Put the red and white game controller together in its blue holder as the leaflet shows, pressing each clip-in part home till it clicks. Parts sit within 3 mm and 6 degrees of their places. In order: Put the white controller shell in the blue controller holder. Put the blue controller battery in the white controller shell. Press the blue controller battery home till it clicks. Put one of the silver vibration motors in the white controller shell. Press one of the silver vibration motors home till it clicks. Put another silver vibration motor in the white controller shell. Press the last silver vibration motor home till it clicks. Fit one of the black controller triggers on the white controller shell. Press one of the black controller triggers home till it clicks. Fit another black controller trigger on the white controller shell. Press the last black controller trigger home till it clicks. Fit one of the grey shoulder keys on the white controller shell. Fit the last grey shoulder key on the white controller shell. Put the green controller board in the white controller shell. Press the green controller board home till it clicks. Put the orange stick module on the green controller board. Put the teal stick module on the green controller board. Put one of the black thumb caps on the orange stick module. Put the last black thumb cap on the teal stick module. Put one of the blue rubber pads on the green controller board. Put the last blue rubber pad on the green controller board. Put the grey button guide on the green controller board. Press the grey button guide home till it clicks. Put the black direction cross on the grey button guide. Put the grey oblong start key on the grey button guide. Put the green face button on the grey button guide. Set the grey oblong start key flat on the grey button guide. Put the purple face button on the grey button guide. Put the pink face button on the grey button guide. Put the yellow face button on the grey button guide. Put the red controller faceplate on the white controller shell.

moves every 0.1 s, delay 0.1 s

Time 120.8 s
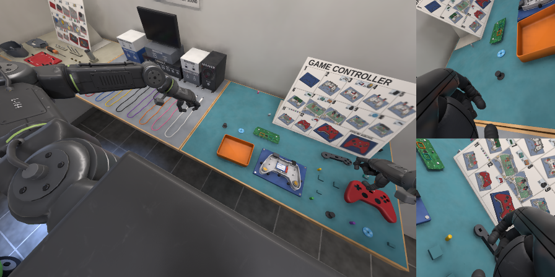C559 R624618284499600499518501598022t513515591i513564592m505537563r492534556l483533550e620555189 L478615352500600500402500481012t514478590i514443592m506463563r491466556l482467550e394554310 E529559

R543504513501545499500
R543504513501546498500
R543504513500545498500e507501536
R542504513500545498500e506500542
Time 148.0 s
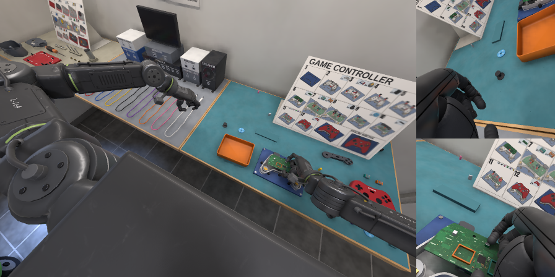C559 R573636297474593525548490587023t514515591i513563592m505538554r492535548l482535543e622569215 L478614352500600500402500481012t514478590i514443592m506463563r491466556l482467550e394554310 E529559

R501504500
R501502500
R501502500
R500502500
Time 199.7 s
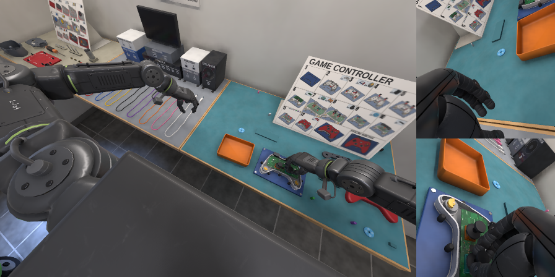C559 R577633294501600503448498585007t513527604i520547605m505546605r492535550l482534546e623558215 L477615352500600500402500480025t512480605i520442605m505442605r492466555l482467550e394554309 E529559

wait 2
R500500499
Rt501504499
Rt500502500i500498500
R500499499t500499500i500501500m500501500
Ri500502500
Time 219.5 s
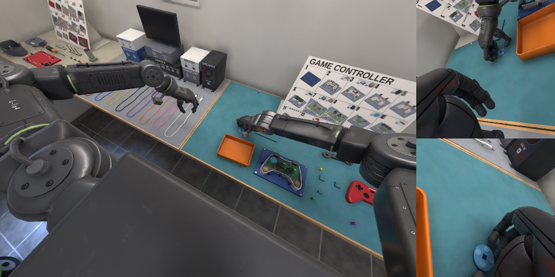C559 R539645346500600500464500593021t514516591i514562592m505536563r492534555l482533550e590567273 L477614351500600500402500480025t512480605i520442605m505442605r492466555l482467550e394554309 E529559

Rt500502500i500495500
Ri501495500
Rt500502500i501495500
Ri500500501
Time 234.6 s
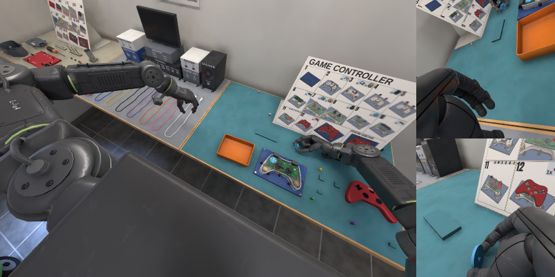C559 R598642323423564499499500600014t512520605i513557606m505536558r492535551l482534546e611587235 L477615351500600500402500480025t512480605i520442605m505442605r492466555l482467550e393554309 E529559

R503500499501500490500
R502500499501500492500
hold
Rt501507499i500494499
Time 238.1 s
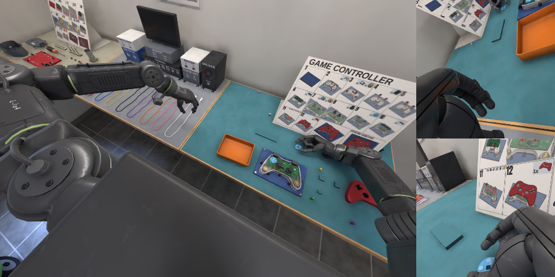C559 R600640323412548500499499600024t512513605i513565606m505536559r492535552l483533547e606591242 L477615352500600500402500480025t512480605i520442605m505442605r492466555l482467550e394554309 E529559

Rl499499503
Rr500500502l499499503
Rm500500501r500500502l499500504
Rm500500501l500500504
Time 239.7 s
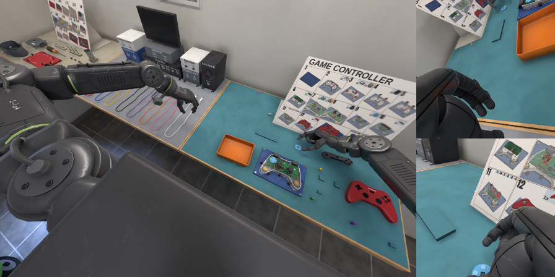C559 R600635323446584499499501600026t513512604i513566605m505536562r492534556l482532551e616579230 L477615351500600500402500480025t512480605i520442605m505442605r492466555l482467550e393554309 E529559

R498493499501500464500
R498493499501499466500e508468502
R498494500501499470500
R499495500501500475500
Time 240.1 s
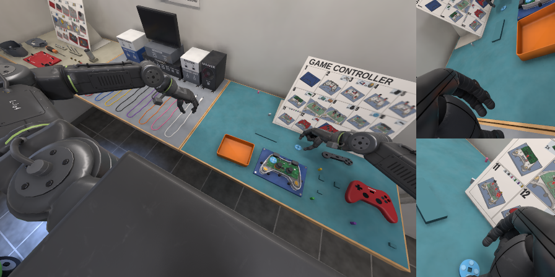C559 R601634323482598499499500600026t513512604i513566605m505536562r492534556l482532551e619569230 L477615352500600500402500480025t512480605i520442605m505442605r492466555l482467550e393554309 E529559

R499497500501500482500
R500498500501500487500
R500498500
hold
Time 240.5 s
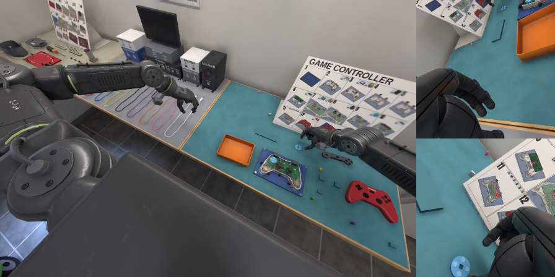C559 R601633324499600500499500600026t513512604i513566605m505536562r492534556l482532551e619567230 L477615351500600500402500480025t512480605i520442605m505442605r492466555l482467550e393554309 E529559

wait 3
Rt500499500i500502500
Rt500494501i500508501
Rt500486501i500516500
Rt500481499i500519498
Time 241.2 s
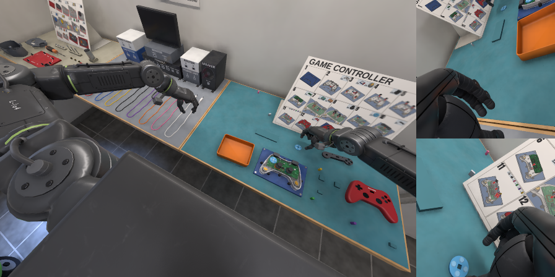C559 R601633324500600500499500600033t512509605i512572606m505536562r492534556l482532551e619567231 L477615351500600500402500480025t512480605i520442605m505442605r492466555l482467550e393554309 E529559

Rt500484498i500514498
Rt500490498
hold
hold
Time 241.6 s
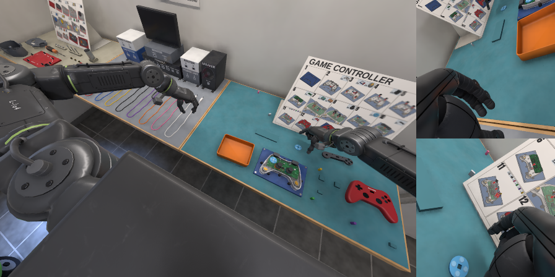C559 R601633324500600500499500600059t513490603i512587604m505536562r492534556l482532551e619567231 L477615351500600500402500480025t512480605i520442605m505442605r492466555l482467550e393554309 E529559

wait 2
Rt500503501i500499500
Rt500509500i500494500
Rt500512496i500489493
Rt500513489i500489490
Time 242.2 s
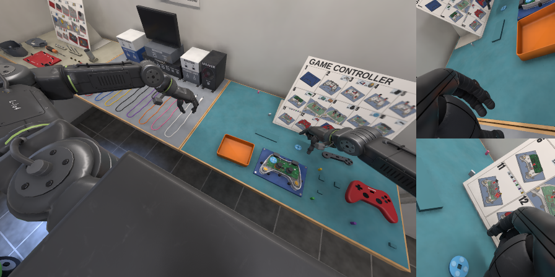C559 R601633324500600500499500600051t513496604i512582606m505536562r492534556l482532551e619567231 L477615351500600500402500480025t512480605i520442605m505442605r492466555l482467550e393554309 E529559

Rt500512487i500490487
Rt501511491i501491492
Rt499502499i500498499r500500499l500501499
Rt499501500i500499500m500500498r500500498l501500498
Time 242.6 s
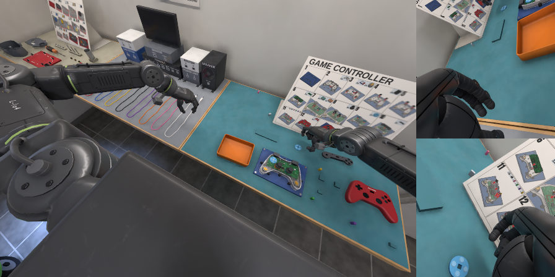C559 R601633324500600500499500600028t513511592i513567592m505536562r492534556l482532551e619567231 L477615351500600500402500480025t512480605i520442605m505442605r492466555l482467550e393554309 E529559

Rt500502499i500498499m500501500r499500500l501500500
R499502498500499500500i500498498m500500501r500500501
R499506498500497500500i500498499m500500501r500500501l500500501
R498513498500495500500t500501499i500498499
R497520498500492500500t500502499i501497499m500500498r500500498l500500498
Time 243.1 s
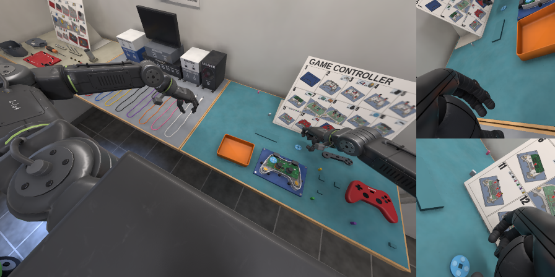C559 R601634324500600500497500600026t513513591i513566592m505537562r492534556l482533550e619568231 L477615351500600500402500480025t512480605i520442605m505442605r492466555l482467550e393554309 E529559

R496524498500492500500t500500499i500499500m499500500r499500500l500501500
R497525498500494500500i500501501m500500501r500500501
R498521498i500501500m500500501r500500501l500500501
R499516498i500501500
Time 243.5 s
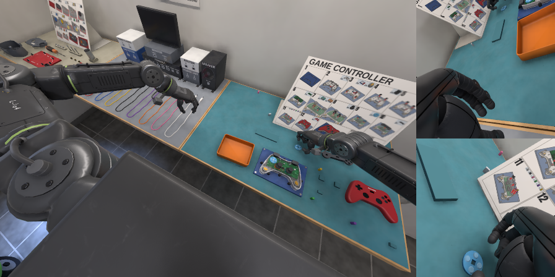C559 R600643323500600500488500599025t513513590i513565592m505537562r492534556l482533550e618571232 L477615351500600500402500480025t512480605i520442605m505442605r492466555l482467550e393554309 E529559

hold
R500504499
R500501499
hold
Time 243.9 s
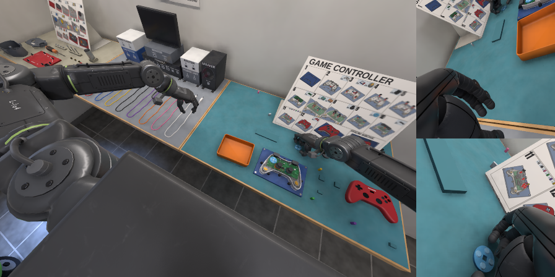C559 R600645323500600500488500599025t513513590i513565591m505537562r492534556l482533550e618572233 L477615351500600500402500480025t512480605i520442605m505442605r492466555l482467550e393554309 E529559

hold
Ri500499500
R500500499t500504500i500495500
R500501499
Ri500495500
Ri501495500
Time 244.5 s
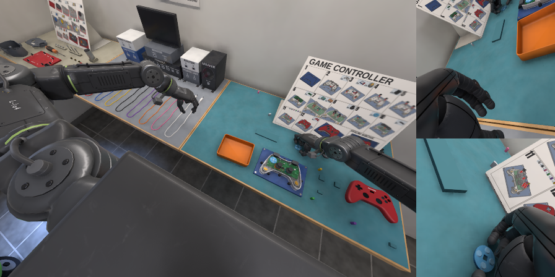C559 R600646323500600500488500599020t513516590i514561591m505537562r492534556l482533550e617572233 L477615351500600500402500480025t512480605i520442605m505442605r492466555l482467550e393554309 E529559

Rt501502500i501495500
Rt501502500i501495500
Rt500504500i500495500
Rt500501500i499500500
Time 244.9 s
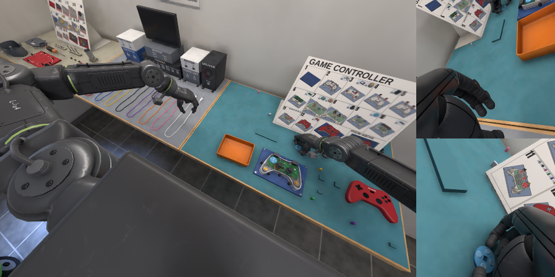C559 R600646323500600500488500599015t514519591i514556592m505537562r492534556l482533550e618572233 L477615351500600500402500480025t512480605i520442605m505442605r492466555l482467550e394554309 E529559

Ri500499500m500500499r500500499l500500499
Ri500499499m500500498r500500498l500500498
Rt500502499i500497499m500500497r500500497
Rl501500498
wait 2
R500498499
R500494499
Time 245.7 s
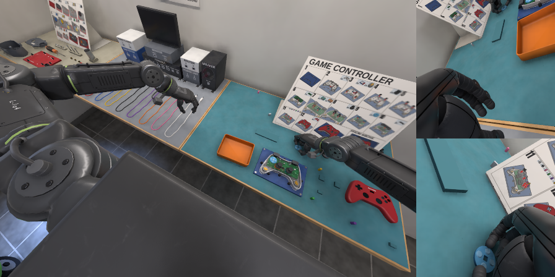C559 R600646323500600500488500599015t514519590i514557591m505537559r492534553l483533547e618572233 L477615352500600500402500480025t512480605i520442605m505442605r492466555l482467550e394554309 E529559

R500485498500499500500
R499476496500498500500
R495468491500493500500
R491465484500487500500
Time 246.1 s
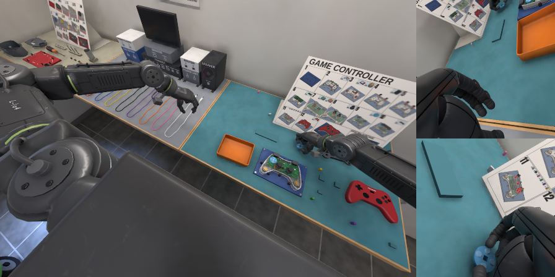C559 R599640322500600500486500599014t514519590i514557592m505537559r492534553l483533547e619569231 L477615351500600500402500480025t512480605i520442605m505442605r492466555l482467550e393554309 E529559

R487466477500480500500
R484470471500474501500
R481475468500471501500
R480479465500469501500
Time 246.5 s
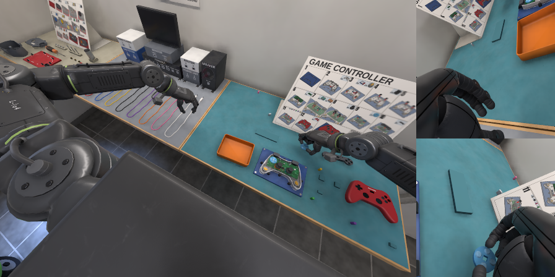C559 R595629314500600500461500592014t514520590i514556592m505537559r492534553l483533547e621565224 L477615352500600500402500480025t512480605i520442605m505442605r492466555l482467550e393554309 E529559

R479485464500469501500
R479490463500469501500e503494482
R479496464500470500500e502496485
R481501467499473500500
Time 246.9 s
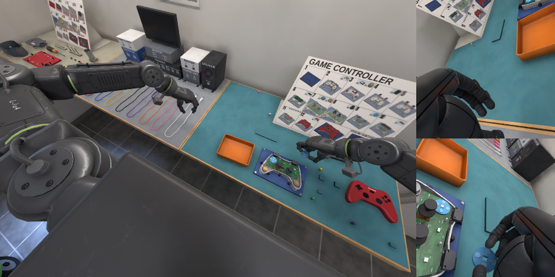C559 R588625303501600501432500574014t514520590i514556591m505537559r492534553l483533547e622563217 L477615352500600500402500480025t512480605i520442605m505442605r492466555l482467550e393554309 E529559

R484509472499478501500
R488515479499484501500
R493516487
R496514493499495500500
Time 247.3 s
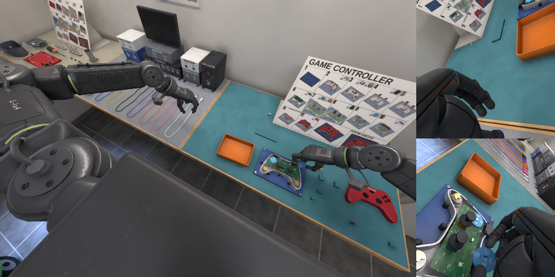C559 R584629295500600500419500558014t514520590i514556592m505537559r492534553l483533547e622564215 L477615352500600500402500480025t512480605i520442605m505442605r492466555l482467550e394554309 E529559

hold
R499504498
hold
hold
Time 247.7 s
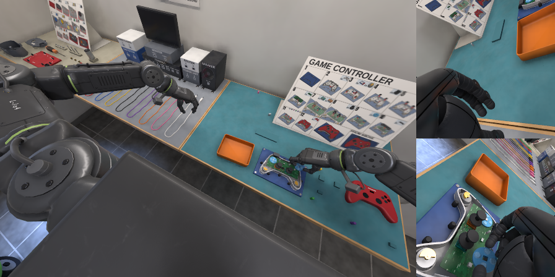C559 R584632295500600500417500556014t514520590i514557592m505537559r492534553l483533547e622565215 L477615352500600500402500480025t512480605i520442605m505442605r492466555l482467550e394554309 E529559

hold
R500500499499500502500
R500500499495500504500
R500501499492499506500
R500501499490499507500
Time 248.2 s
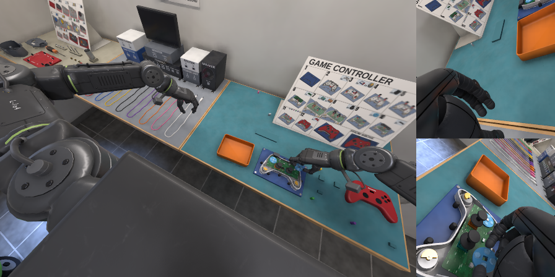C559 R584632294497600495417500556014t514520590i514557592m505537559r492534553l483533547e622566217 L477615352500600500402500480025t512480605i520442605m505442605r492466555l482467550e394554309 E529559

R499502499492499507500
R500504499
R500506499
R500507499499500500500
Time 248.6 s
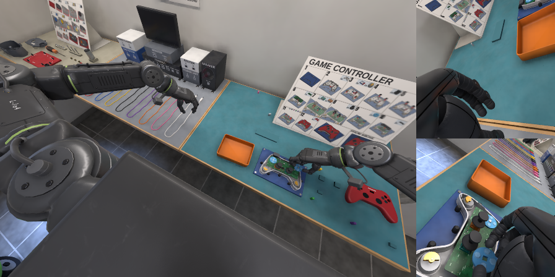C559 R583633294491599488417499556014t514520590i514557592m505537559r492534553l483533547e621567219 L477615352500600500402500480025t512480605i520442605m505442605r492466555l482467550e393554309 E529559

R500506499
R500506499
R500506499
R500507499
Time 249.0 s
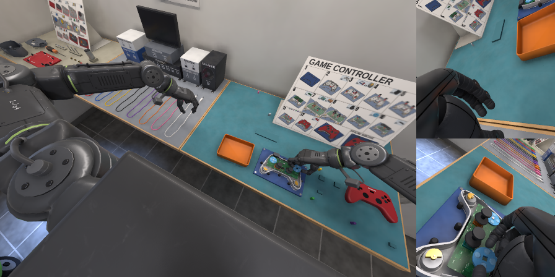C559 R583635294491599487417500556014t514520590i514557592m505537559r492534553l483533547e621568220 L477615352500600500402500480025t512480605i520442605m505442605r492466555l482467550e394554309 E529559

R499507499
R499507499
R499506499
R500506499
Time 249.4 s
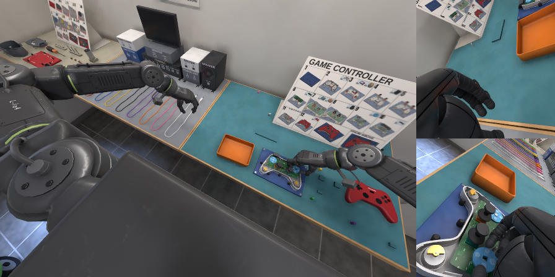C559 R583638294491599488417500556014t514520590i514557592m505537559r492534553l483533547e621570221 L477615352500600500402500480025t512480605i520442605m505442605r492466555l482467550e393554309 E529559

R500506499
R500506499
R500506499
R500499499
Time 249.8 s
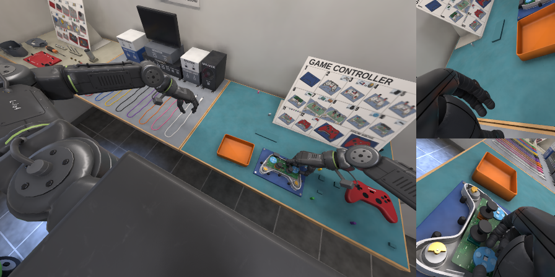C559 R583640294491599488417499556014t514520590i514557591m505537559r492534553l483533547e621570221 L477615352500600500402500480025t512480605i520442605m505442605r492466555l482467550e394554309 E529559

hold
hold
hold
hold
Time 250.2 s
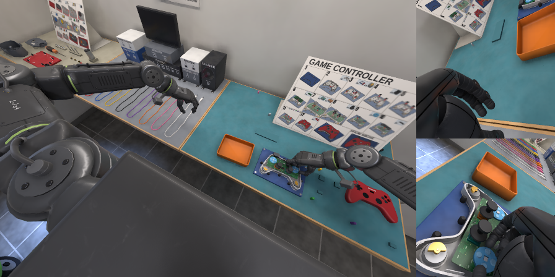C559 R583639294491599488417500556014t514520590i514557592m505537559r492534553l483533547e621570221 L477615352500600500402500480025t512480605i520442605m505442605r492466555l482467550e394554309 E529559

hold
Rt499501500m500500499r500501499
Rt499500500i500499500
Rt500499500i500501500m500500501r500499500
Ri500502500m500500501r500499501
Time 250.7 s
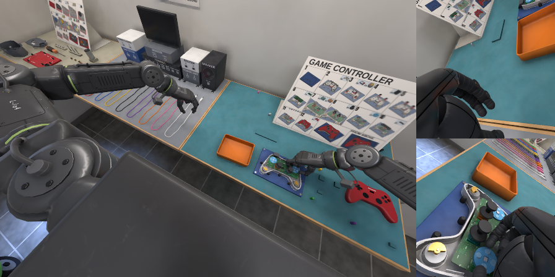C559 R583639294491599488417500556015t513519591i514557592m505537559r492534552l483533547e621570221 L477615352500600500402500480025t512480605i520442605m505442605r492466555l482467550e393554309 E529559

Rt500498500i499503500
R500499498i499504500m500500501r500500501l500500501
Rt500499500m500500502r500500502
Rm500500502l500500501
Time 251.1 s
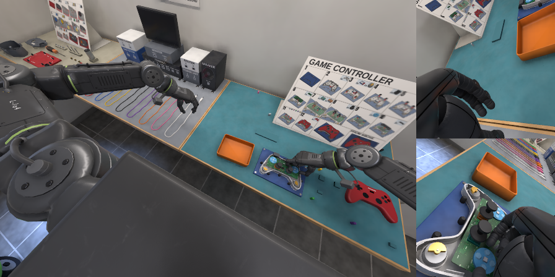C559 R583639294491599488417500556019t513517591i514561592m505536561r492533554l482533548e621570221 L477615352500600500402500480025t512480605i520442605m505442605r492466555l482467550e393554309 E529559

Rm500500502l500500502
Rr500501501
R499498499
R499495499
R500491499
R500485499
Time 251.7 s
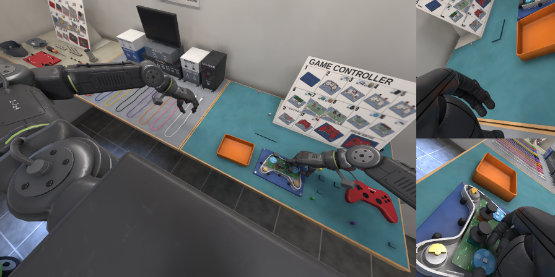C559 R583638294491599488417500556019t514517591i514561592m505536562r492534555l482533550e621570220 L477615352500600500402500480025t512480605i520442605m505442605r492466555l482467550e393554309 E529559

R500479499
R500480499
R500485499
hold
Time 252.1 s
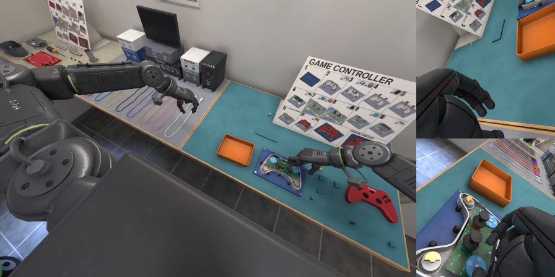C559 R583632294491599488417500556019t514517591i514561592m505536562r492534555l482533550e622567219 L477615352500600500402500480025t512480605i520442605m505442605r492466555l482467550e394554309 E529559

hold
hold
hold
R504498500500503500500
R509497502501507500500
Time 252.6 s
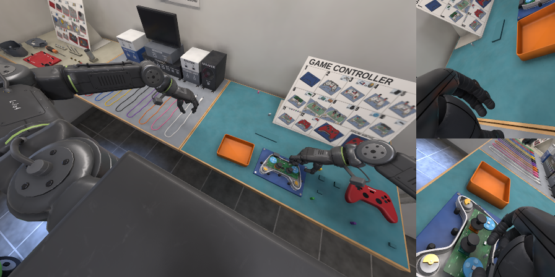C559 R584631294491599488418500557019t514517591i514561592m505536562r492534555l482533550e622567219 L477615352500600500402500480025t512480605i520442605m505442605r492466555l482467550e394554309 E529559

R519497504501514499500
R528497507502520499500
R539497509503528498500
R546497511503533498500
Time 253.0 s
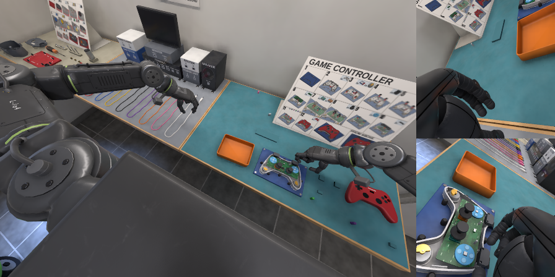C559 R592630297490599491430499572019t514517591i514561592m505536562r492534555l482533550e622566215 L477615352500600500402500480025t512480605i520442605m505442605r492466555l482467550e394554309 E529559

R551498512503537497500e502491485
R553498514503538496500e502489490
R553498514503539495500e501492492
R553498514503539495500e501492497
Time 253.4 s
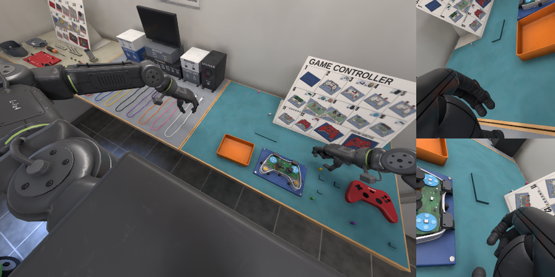C559 R609630302491600498466499594019t514517591i514561592m505536562r492534555l482533550e623563211 L477615352500600500402500480025t512480605i520442605m505442605r492466555l482467550e393554309 E529559

R553498514503539495500e501494503
R551499514502538495500e500498506
R548500514502535495500e500500511
R543503512501532496500
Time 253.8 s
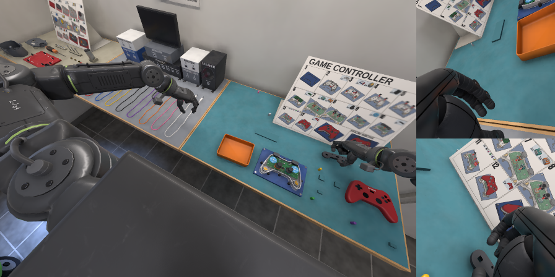C559 R626630307496600502508498600019t514517591i514561592m505536562r492534555l482533550e623562212 L477615352500600500402500480025t512480605i520442605m505442605r492466555l482467550e393554309 E529559

R535508510501526496500
R527511508500521497500
R518513505500514497500
R510512502
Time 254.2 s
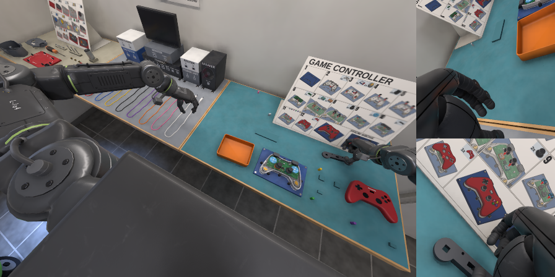C559 R636633310499600503533498594019t514517591i514561592m505536562r492534555l482533550e622564216 L477615352500600500402500480025t512480605i520442605m505442605r492466555l482467550e393554309 E529559

R504508500
hold
hold
hold
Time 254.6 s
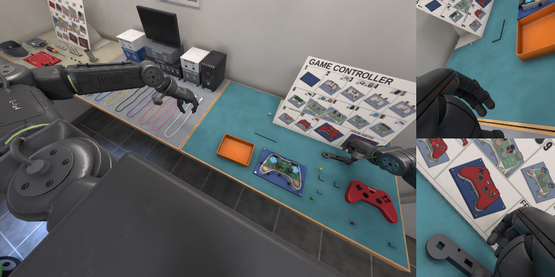C559 R637635310501600503536497593019t514517591i514561592m505536562r492534555l482533550e622565217 L477615352500600500402500480025t512480605i520442605m505442605r492466555l482467550e393554309 E529559

hold
Rt500500501i500501502
Rt501496507i499506508
Rt501486513i499517513
Rt499477512i499522510
Rt499477506i500517504
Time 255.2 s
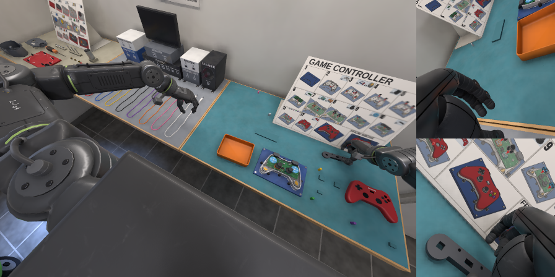C559 R637635310501600503536497593047t514500605i512583605m505536562r492534555l482533550e622565217 L477615352500600500402500480025t512480605i520442605m505442605r492466555l482467550e393554309 E529559

Rt499486500i501510499
Rt500493499
Rt499497499
hold
R500500500t500506501i500494501
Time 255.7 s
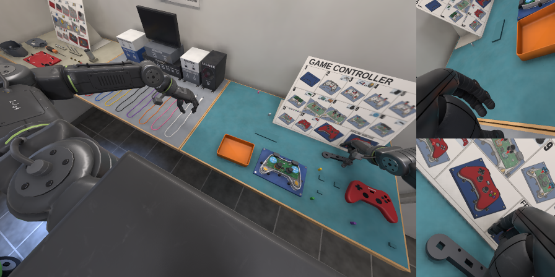C559 R637635310501600503536497593060t513489603i513588604m505536562r492534555l482533550e622565217 L477615352500600500402500480025t512480605i520442605m505442605r492466555l482467550e393554309 E529559

R499502500t500512501i500489501
R499505500500501500500t500515501i500488500
R499508500t500513500i500492499
R500510500t500512500i500492499
